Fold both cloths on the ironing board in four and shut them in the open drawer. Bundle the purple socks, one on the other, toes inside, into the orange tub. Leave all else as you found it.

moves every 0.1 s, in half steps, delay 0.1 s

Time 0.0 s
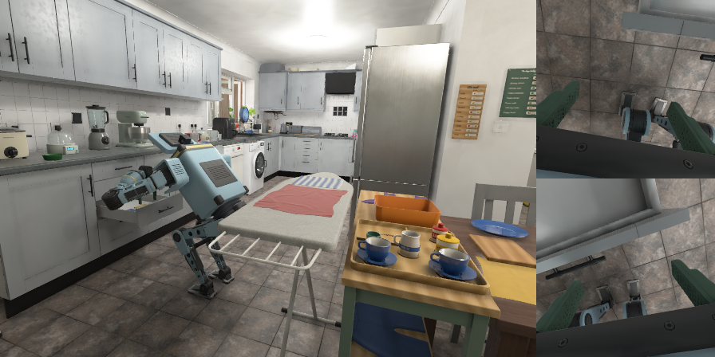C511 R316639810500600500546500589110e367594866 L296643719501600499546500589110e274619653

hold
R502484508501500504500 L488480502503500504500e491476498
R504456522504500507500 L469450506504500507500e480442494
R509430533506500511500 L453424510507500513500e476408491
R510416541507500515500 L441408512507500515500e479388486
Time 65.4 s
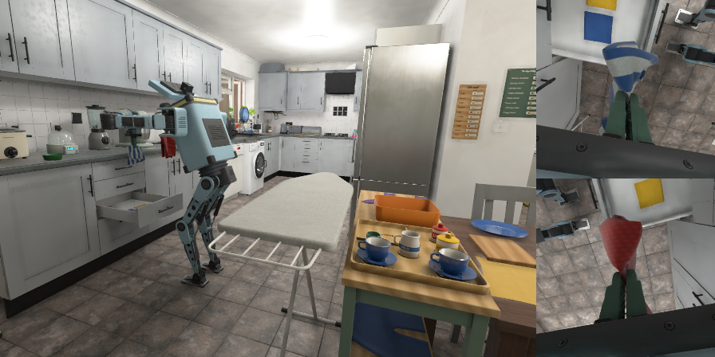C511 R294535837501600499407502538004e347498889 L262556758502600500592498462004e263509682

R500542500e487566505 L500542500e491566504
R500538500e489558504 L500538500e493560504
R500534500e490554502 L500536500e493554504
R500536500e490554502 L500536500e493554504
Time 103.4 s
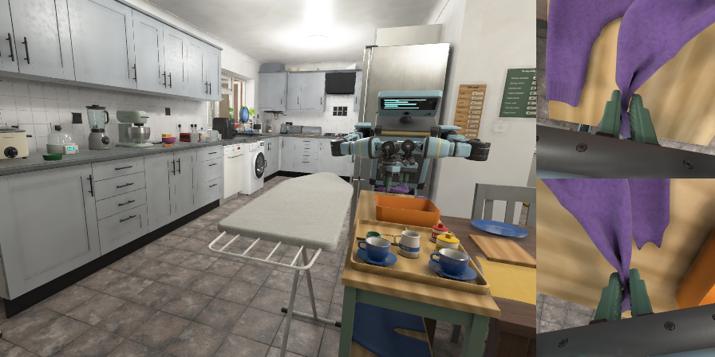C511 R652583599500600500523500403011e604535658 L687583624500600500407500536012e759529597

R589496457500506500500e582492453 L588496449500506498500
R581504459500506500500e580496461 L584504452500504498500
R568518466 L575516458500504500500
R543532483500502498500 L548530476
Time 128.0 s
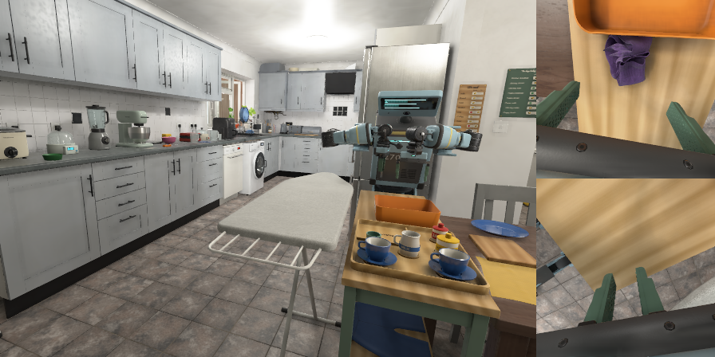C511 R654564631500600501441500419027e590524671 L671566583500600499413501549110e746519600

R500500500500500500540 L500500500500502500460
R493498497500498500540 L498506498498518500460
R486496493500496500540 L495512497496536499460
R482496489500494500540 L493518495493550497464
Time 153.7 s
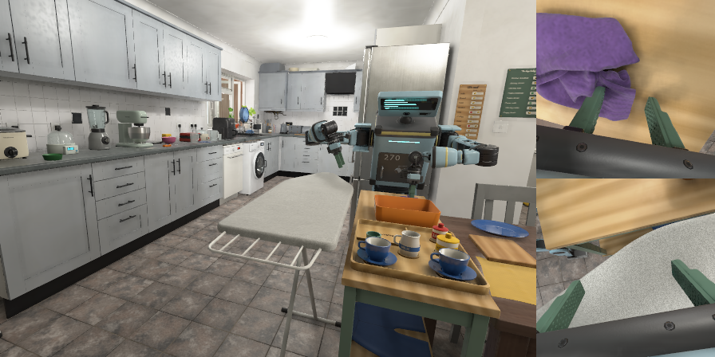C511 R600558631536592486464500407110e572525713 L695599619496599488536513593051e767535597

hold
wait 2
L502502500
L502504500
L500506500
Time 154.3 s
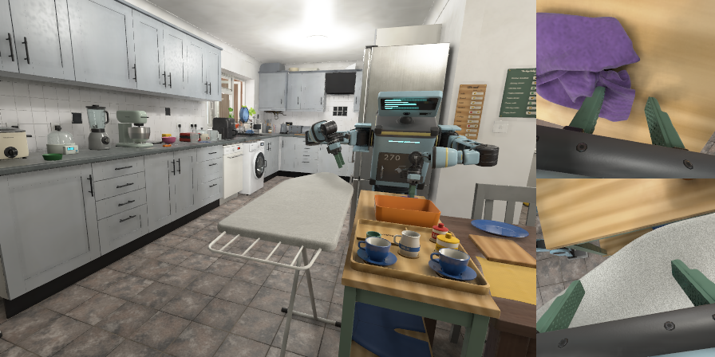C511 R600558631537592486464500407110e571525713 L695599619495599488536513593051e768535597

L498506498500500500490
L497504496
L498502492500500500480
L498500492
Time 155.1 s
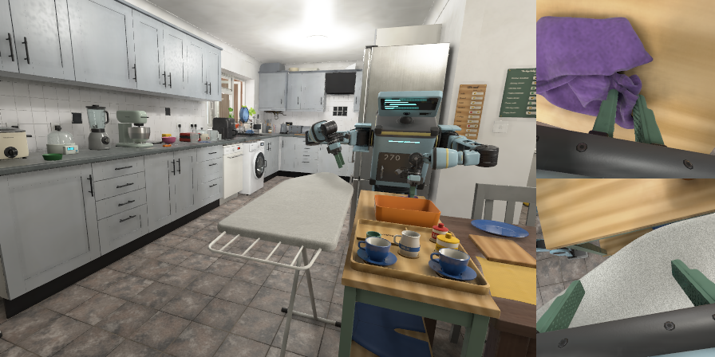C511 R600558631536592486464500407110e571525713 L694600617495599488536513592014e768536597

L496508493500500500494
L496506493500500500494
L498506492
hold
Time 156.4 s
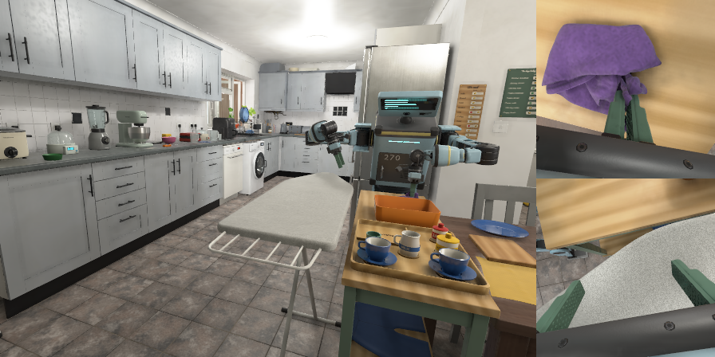C511 R600558631536592486464500407110e571525713 L692591613497600492538508592005e767530596

L480412484507508496500
L475414479505508497500e476452501
L466412474502510500500e470448504
L457410470498514502500e465450507
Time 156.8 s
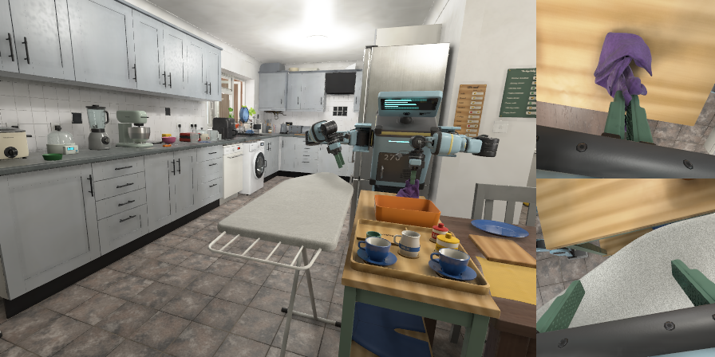C511 R600558631536592486464500407110e571526712 L688575609498600497543503590005e764523596

L448412464495516505500e459452510
L443416461493516506500
L441414459491516506500
L441416459491518508500
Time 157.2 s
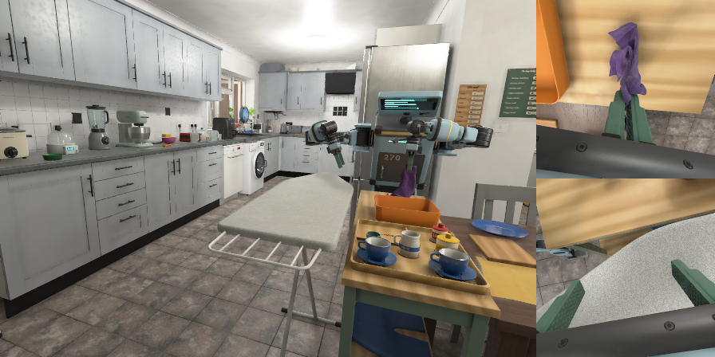C511 R600558631536592486464500407110e571525713 L677555601495600495552507585005e755512598

L441416459491518508500
L441418459489516508500
L446426464491514506500
L457440470493512506500
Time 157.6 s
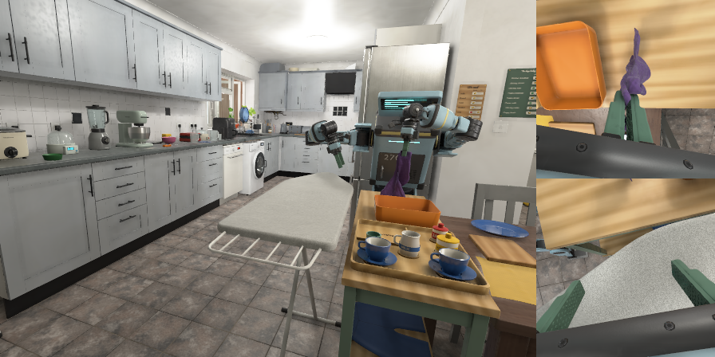C511 R600558631536592486464500407110e571525713 L664537592489599490562515577005e743503604

L476466482495508505500
L493490493
Le504492501
hold
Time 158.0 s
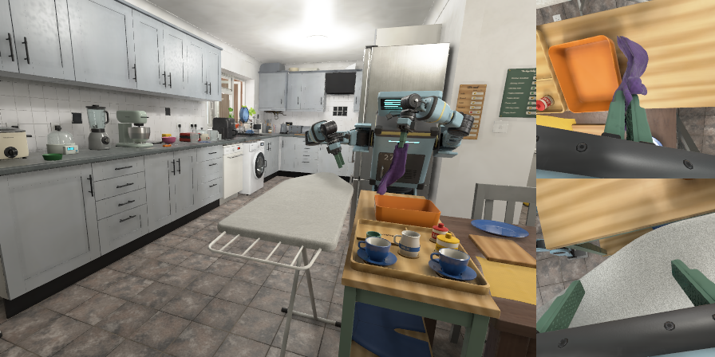C511 R600558631536592486464500407110e571525713 L658528588485598487566519572005e737499607

L500500500
hold
hold
hold
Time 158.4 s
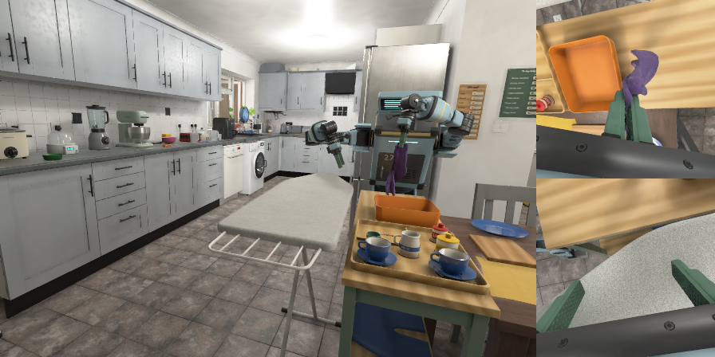C511 R600558631536592486464500407110e571526713 L658528588485598487566519572005e738498607

hold
hold
hold
hold
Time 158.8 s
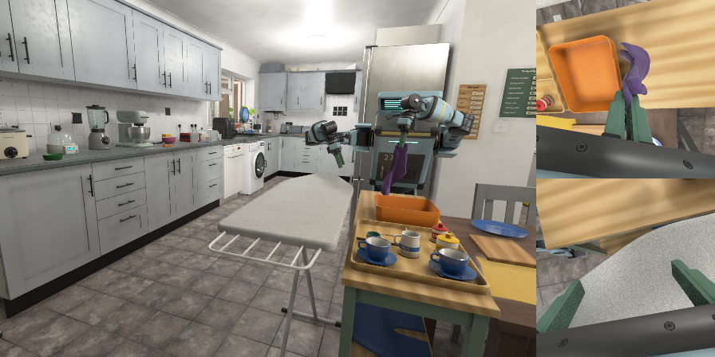C511 R600558631536592486464500407110e571526713 L658528588485598487566519572005e738498607

hold
hold
hold
hold
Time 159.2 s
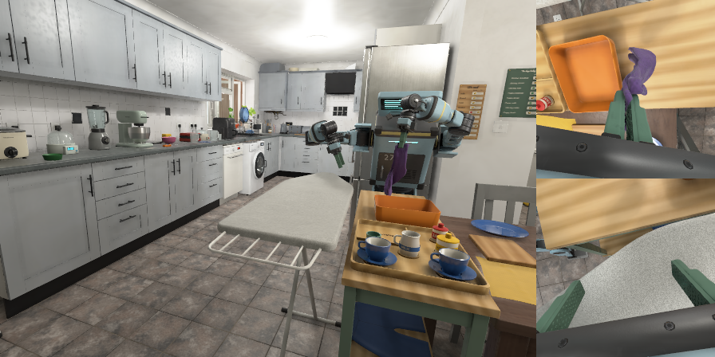C511 R600558631536592486464500407110e571526713 L658528588485598487566519572005e738498607

hold
hold
hold
hold
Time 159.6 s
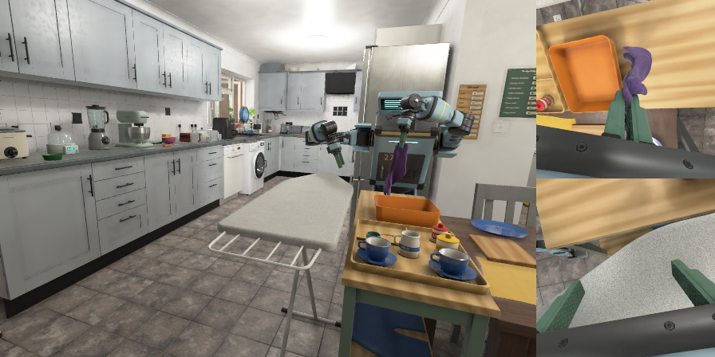C511 R600558631536592486464500407110e571526713 L658528588485598487566519573005e738498607

hold
hold
hold
hold
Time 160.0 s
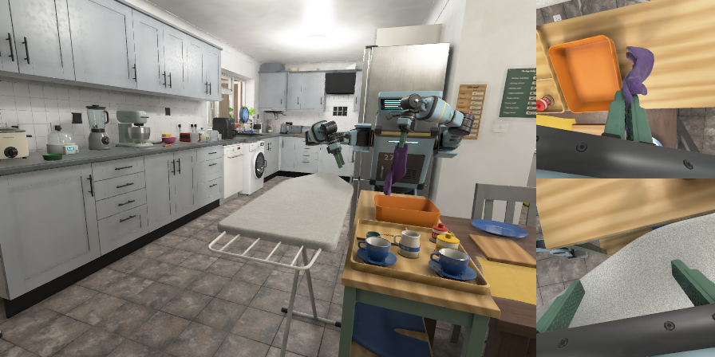C511 R600558631536592486464500407110e571526713 L658528588485598487566519573005e738498607

hold
hold
hold
hold
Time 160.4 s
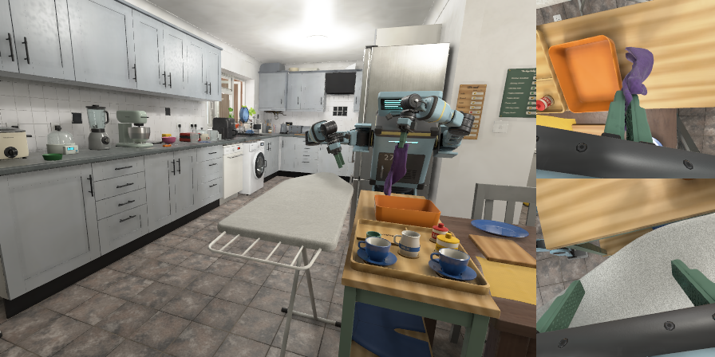C511 R600558631536592486464500407110e571526713 L658528588485598487566519573005e738498607

hold
hold
hold
hold
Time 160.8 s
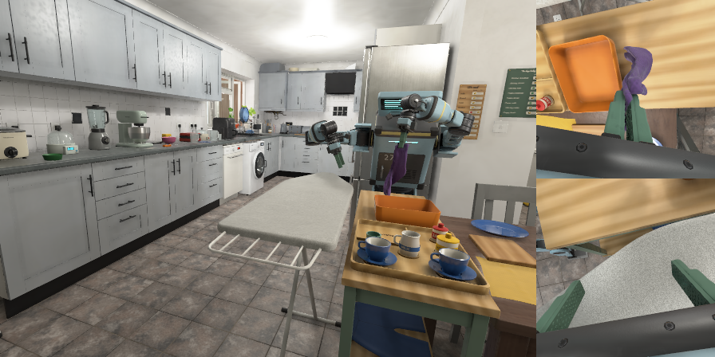C511 R600558631536592486464500407110e571526713 L658528588485598487566519573005e738498607

hold
hold
hold
hold
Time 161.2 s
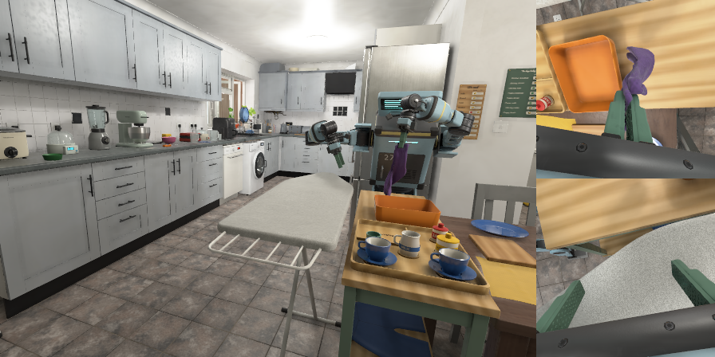C511 R600558631536592486464500407110e571526713 L658528588485598487566519573005e738498607

hold
hold
hold
hold
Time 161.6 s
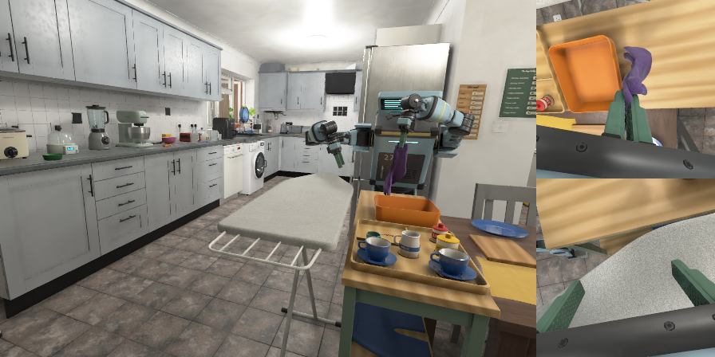C511 R600558631536592486464500407110e571526713 L658528588485598487566519573005e738498607

hold
hold
hold
hold
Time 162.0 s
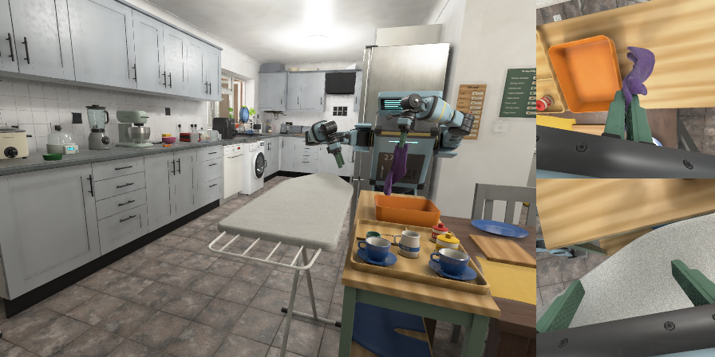C511 R600558631536592486464500407110e571526713 L658528588485598487566519573005e738498607

hold
hold
hold
hold
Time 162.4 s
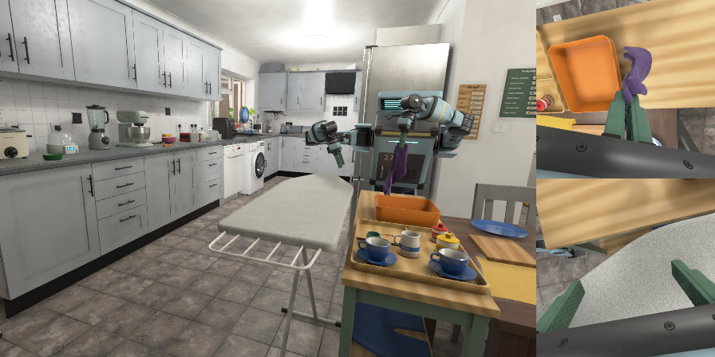C511 R600558631536592486464500407110e571526713 L658528588485598487566519573005e738498607

hold
hold
hold
hold
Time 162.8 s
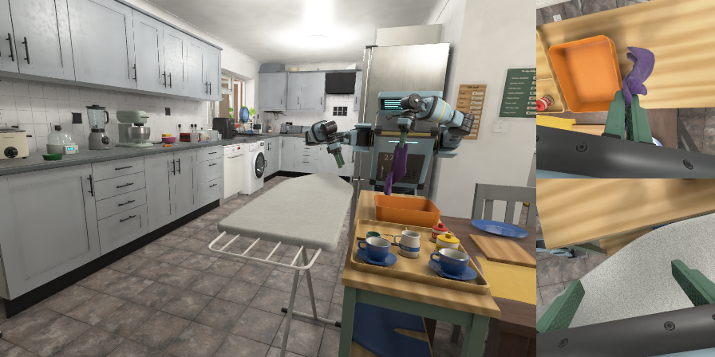C511 R600558631536592486464500407110e571526713 L658528588485598487566519573005e738498607

hold
hold
hold
hold
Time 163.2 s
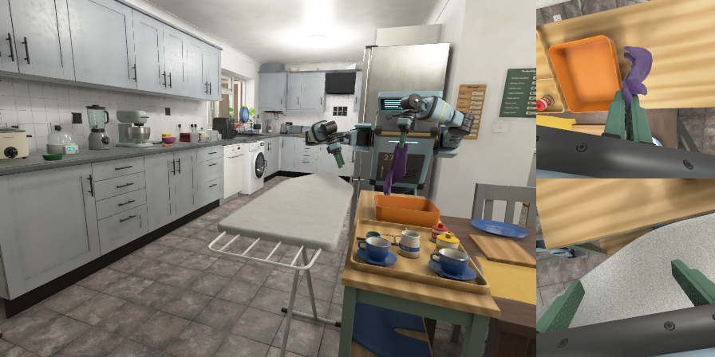C511 R600558631536592486464500407110e571526713 L658528588485598487566519573005e738498607

hold
hold
hold
hold
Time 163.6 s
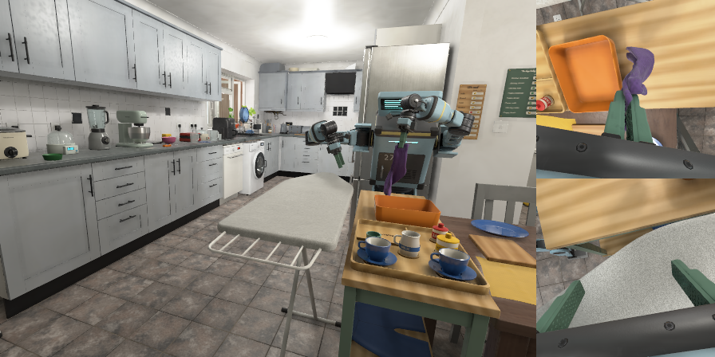C511 R600558631536592486464500407110e571526713 L658528588485598487566519573005e738498607

hold
hold
hold
L500502500495522497500
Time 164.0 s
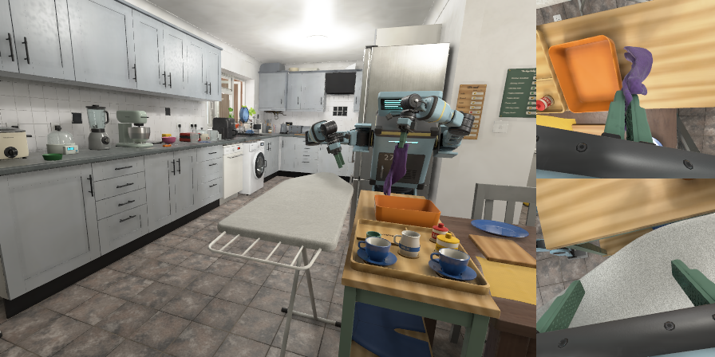C511 R600558631536592486464500407110e571526713 L658528588485598487566519573005e738498607

L500502502493544493500
L501502504492556491500
L501502504490560492500
L501504504490560492500
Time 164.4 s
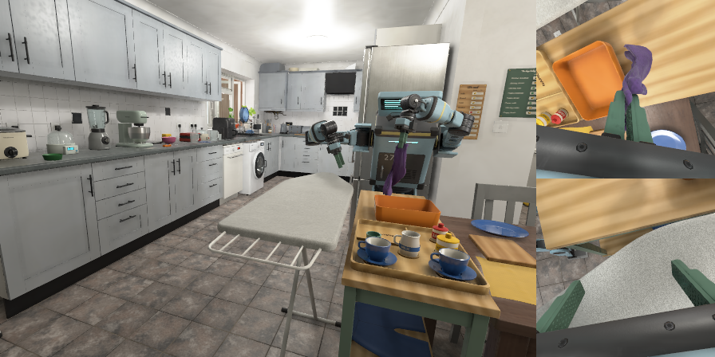C511 R600558631536592486464500407110e571526713 L658529588485598487584519551005e738499607

L501504504490560492500
L501504504492560491500e502498500
L501502504492560491500
L501502504490560492500
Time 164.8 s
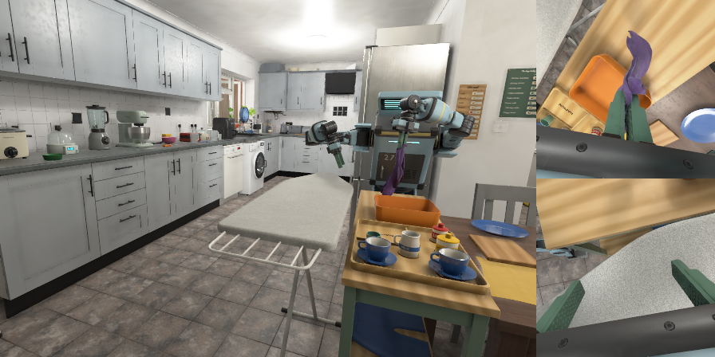C511 R600558631536592486464500407110e571526712 L658530589485598487599515502005e738499607

L501502504490560492500
L501502504490560492500
L501504504490558492500
L501504504493554493500e500498498
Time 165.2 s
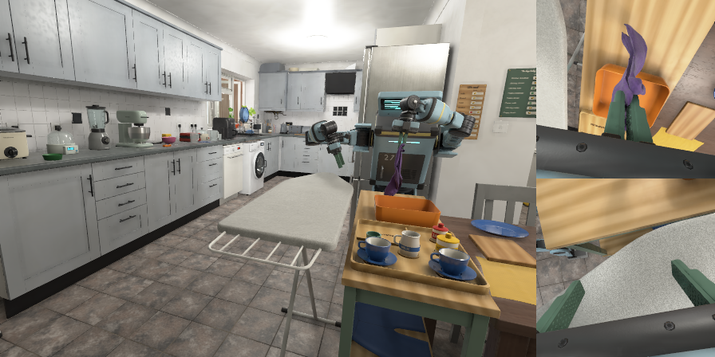C511 R600558631536592486464500407110e571526712 L658530590485598487592509462005e738500607

L501502504493548493500
L500500502495528497500
R500500500 L500500500500510498500
hold
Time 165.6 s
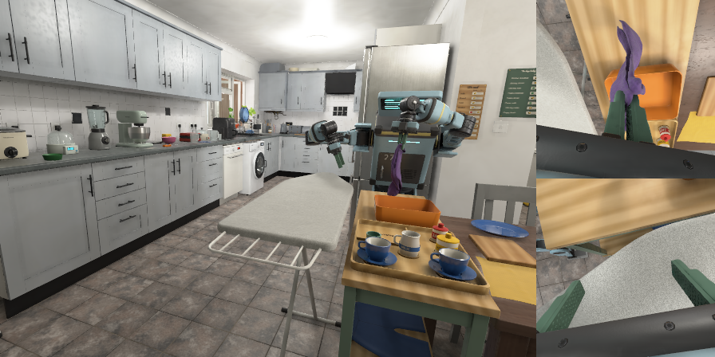C511 R600558631536592486464500407110e571525713 L658531591485598487575503434005e739500606

L498500500
hold
hold
hold
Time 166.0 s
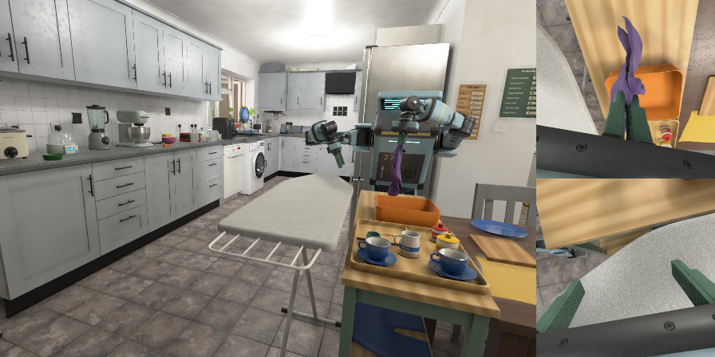C511 R600558631536592486464500407110e571525713 L658531591485598487575503434005e739500606

hold
hold
hold
hold
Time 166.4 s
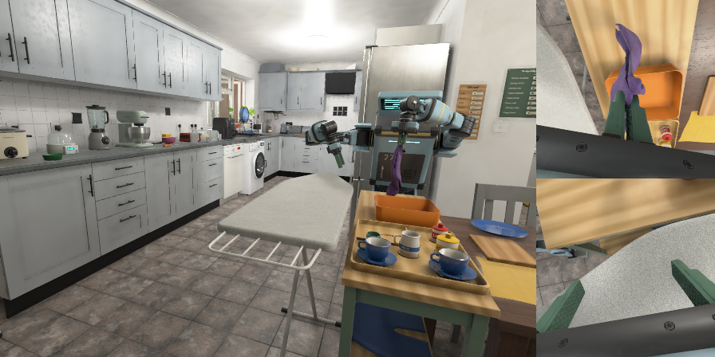C511 R600558631536592486464500407110e572525713 L658531591485598487575503434005e739500606

hold
hold
hold
L498500498
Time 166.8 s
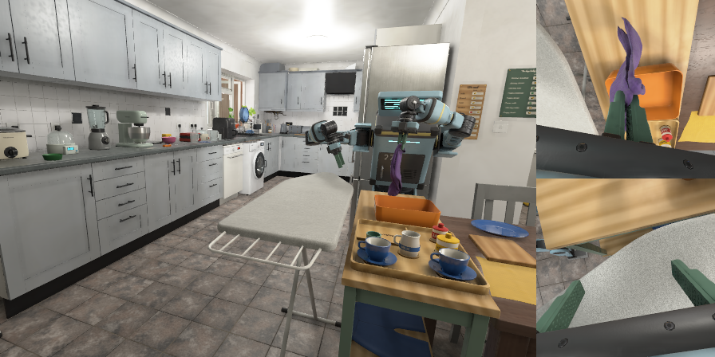C511 R600558631536592486464500407110e571525712 L658531591485598487575503434005e739500606

L487498488
L476498481
L476504481498500500500
L483514489
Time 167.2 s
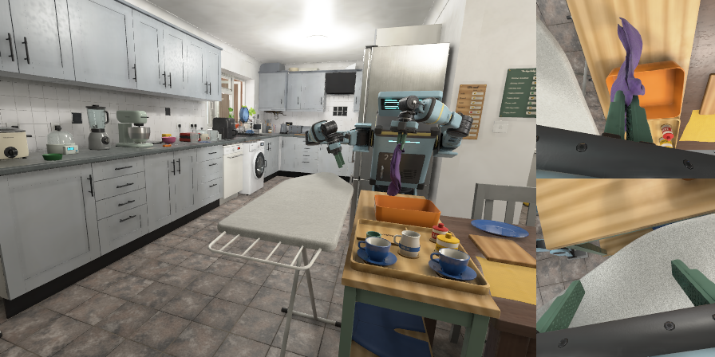C511 R600558631536592486464500407110e572525713 L655530589485598488575503434005e735500608

L506528507
L527540521
L536546527
L535546530502500500500e544518477
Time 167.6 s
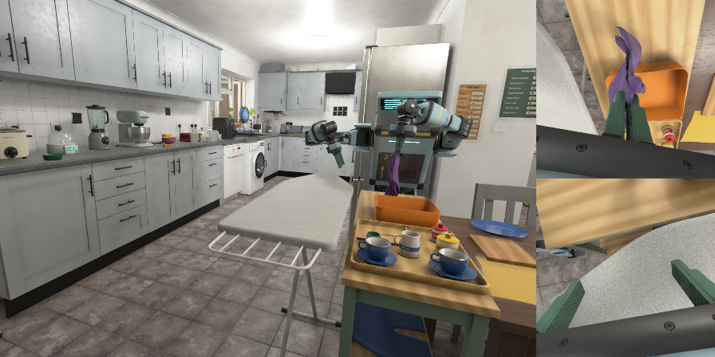C511 R600558631536592486464500407110e572525713 L657537590485598486575502434005e740505604

L535546532e541518479
L535544530
L535546530504494499500
L535546530504484501500
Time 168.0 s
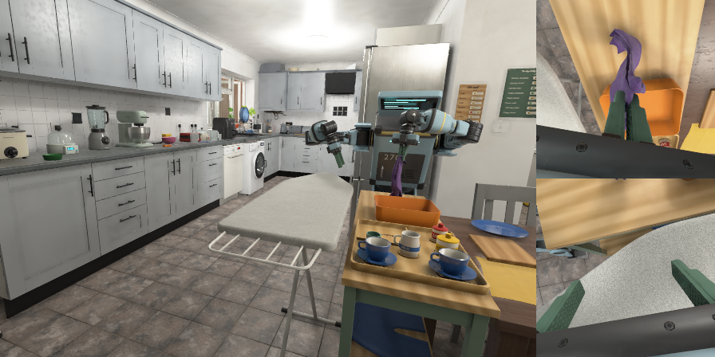C511 R600558631537592486464500407110e572525713 L664546596485598487575502434005e747508601

L535546530505470503500
L535546530507454505500
L535546530509446506500
L535544530509442506500e527520492
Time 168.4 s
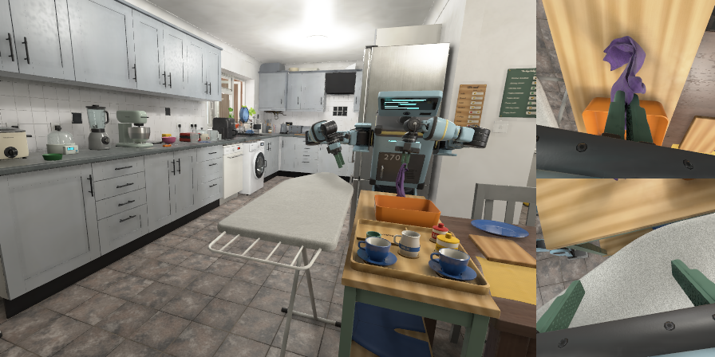C511 R600558631537592486464500407110e571525713 L671556603486598487588506453005e754514598

L535544530509440506500e527522492
L535544530509438506500e525522495
L535546530509438506500
L535544530510438508500
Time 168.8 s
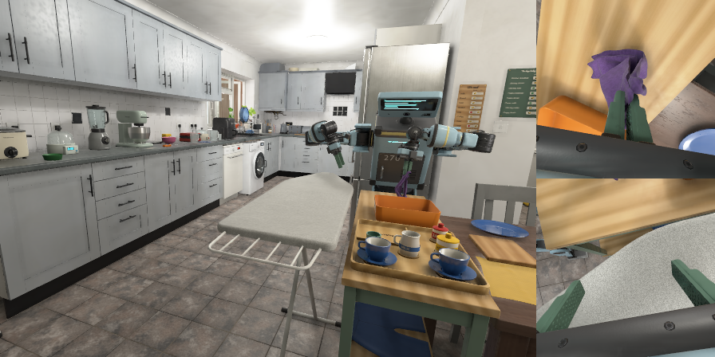C511 R600558631536592486464500407110e572525713 L680567610487598488599513502005e761521597

L535550532511440506500
L535544530509440506500
L535544530509438506500
L535546530509438506500
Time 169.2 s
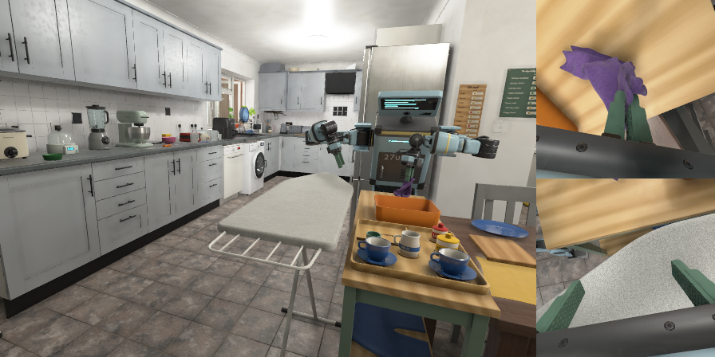C511 R600558631537592486464500407110e572525713 L687576616488599489590516541005e765527596

L535546530507440507500
L535546530507440507500e523532501
L535544530507444505500
L535540530507452503500
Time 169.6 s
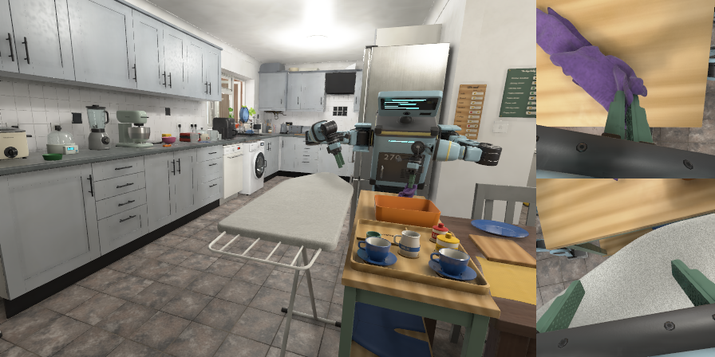C511 R600558631536592486464500407110e571525713 L694586623488599489561516577005e770535597

L532534528502468500500
L530528525499482496500
L527524523497490495500
R504502497500502502460 L525522521496494493524
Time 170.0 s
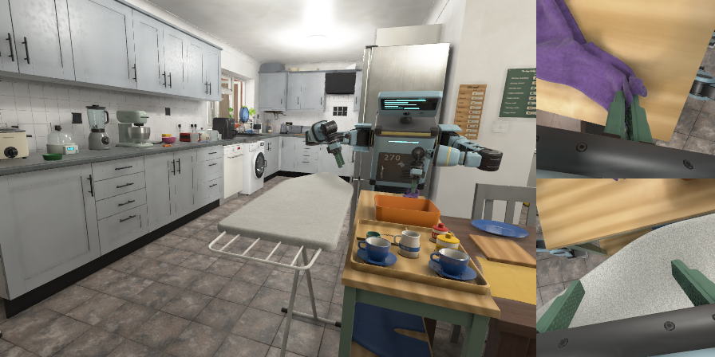C511 R600558631536592486464500407110e571525712 L702594629491599488539515591005e773541598

R527500482506516507460 L515512515
R552500465513530514460 L506500507
R572500453516542519500 L507476513509500496500
R583500446519548523500 L512450518519500492540
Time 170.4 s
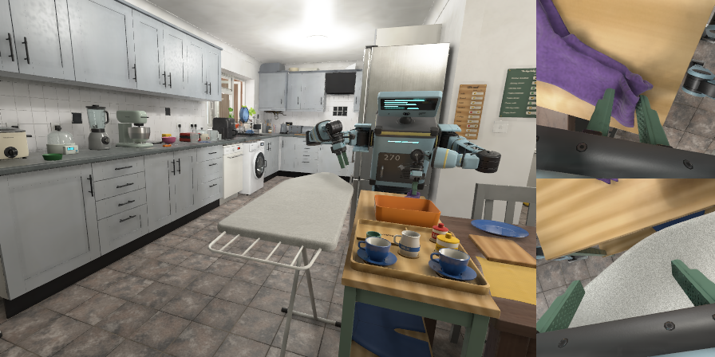C511 R605558627530595487454502411110e572525707 L705597633495599486537515591029e772543598

R589502445519550523500e542474387 L520426498519500492540
R588504443519552523460e556470382 L530414467513500495540
R588508443518554519460e563476391 L542422438508498498540
R589516445515554513473 L553436422504498499539
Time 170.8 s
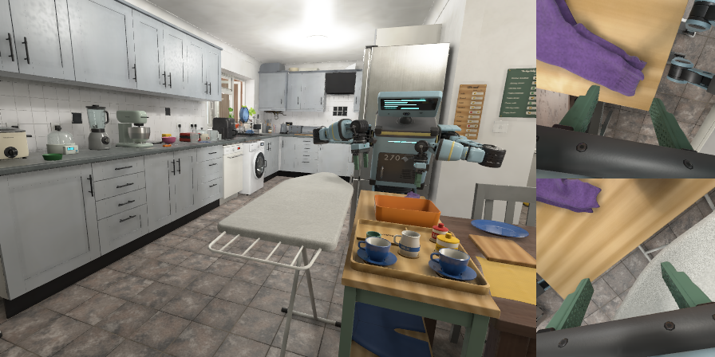C511 R624559615509599494424503435079e581520683 L709582632499600498538503593071e777535597

R587526445508554509500 L558442415
R583538446505552505500 L558446417500498498500
R570534453502544502500 L549450429500496498500
R554528464500534498500 L538462445
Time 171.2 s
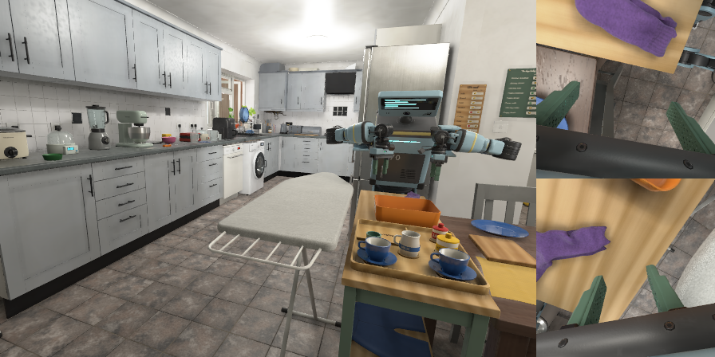C511 R643564603500600500404500470052e597520664 L722568614500600499536501593110e796527599

R529516480498520498500 L520480469
R509506494 L506494491
hold
hold
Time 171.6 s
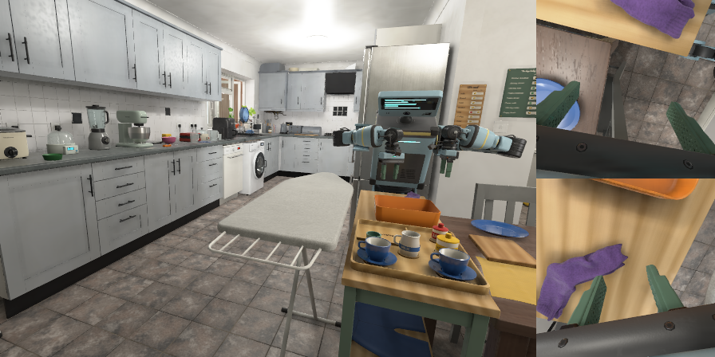C511 R650568598500600500401500487052e604522658 L727563606500600500535500594110e802525601

R509534506500494492509e491516506 L521500494
R519568512503490485500 L544500485e549498519
R522584516503490485500 L561500481e561496528
R517578513501492485500 L571500479e571498537
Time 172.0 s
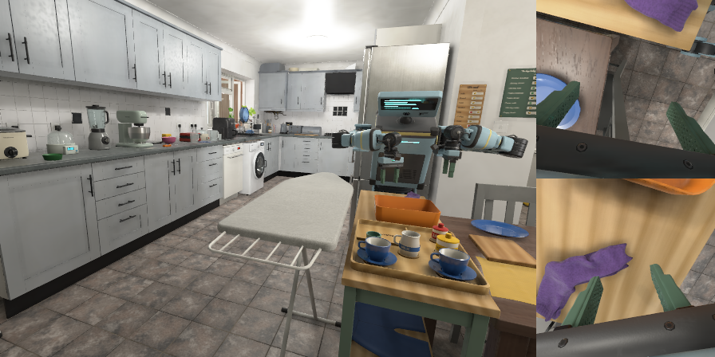C511 R652576599505600501402506483061e602526659 L731563605500600500535500594110e806525603

R510572508502494489500 L577500478e572500542
R505560503 L575500478e564498544
R504554501 L561500481
R502550500 L544500487
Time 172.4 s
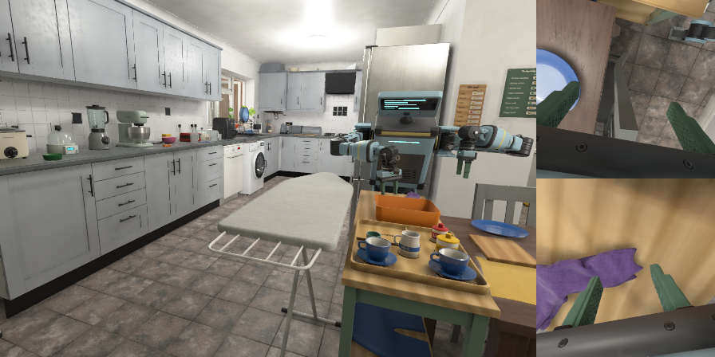C511 R655591601513599503403513479061e601535661 L747563601500600500535500594110e822524612

R500532500 L523500493
R498510500 L507500496
hold
hold
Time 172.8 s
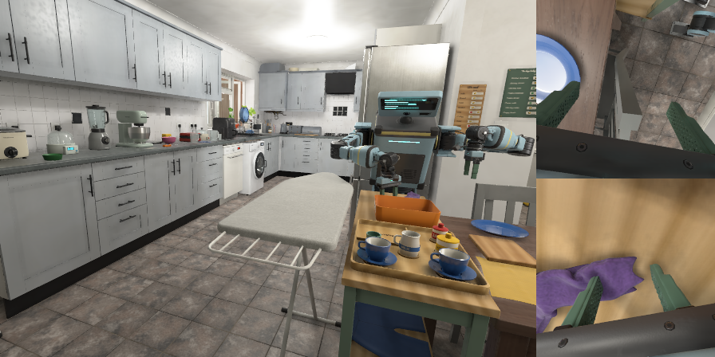C511 R655598601513599503403513479061e602539661 L754563599500600500535501594110e827524616

hold
R500502500
R500504500
R502506500
R502506500500500500490
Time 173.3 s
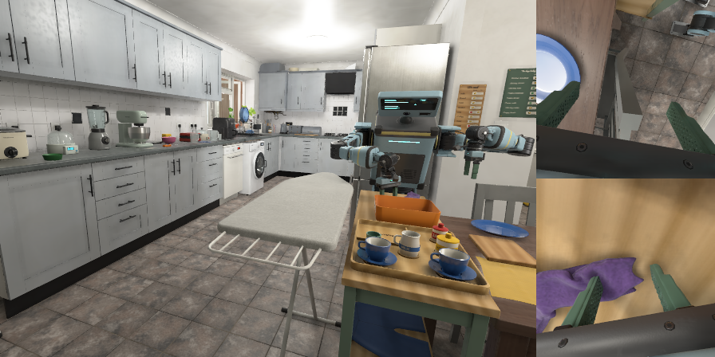C511 R655599601513599503403513479061e602539661 L754563599500600500535500594110e827524616

R504504501
R506502501500500500480
R508502500
R508502500500500500490
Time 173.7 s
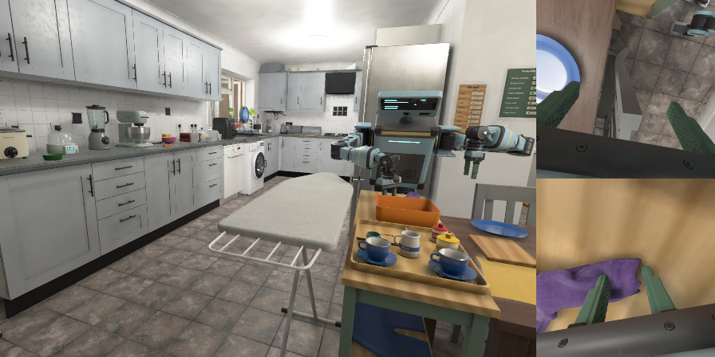C511 R656600602513599503403513479041e602539661 L754563599500600499535500594110e827524616

R509504502
R509504502500500500490
R509504502
R507504503500500500490
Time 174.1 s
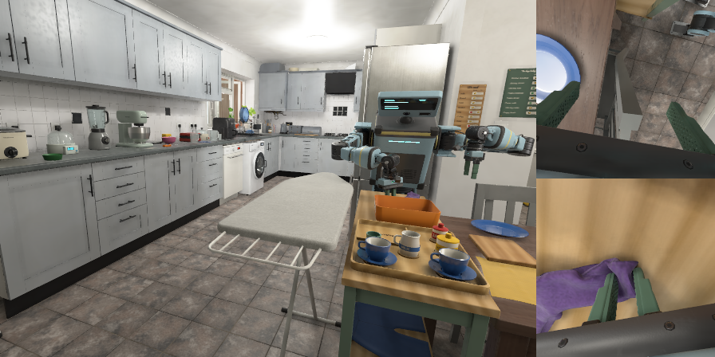C511 R658600602513599503403513479021e603540660 L753563599500600499535501594110e827524616

R509504502
R507506503500500500494
R509506502500500500494
R507506503
